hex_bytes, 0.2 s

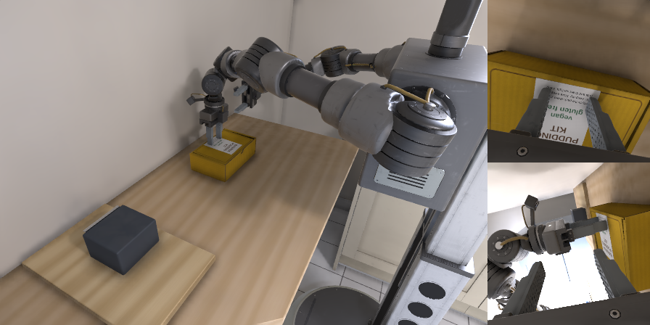R -12 448 1097, -49 9 -87, 4 100 7, 60. L -90 529 956, -2 100 1, 49 0 87, 44. Base. Camera 1517, 1 55 83, 100 -3 0

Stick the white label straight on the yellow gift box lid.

7FF7AE7938008008007357FA7FB830800800800989800800800
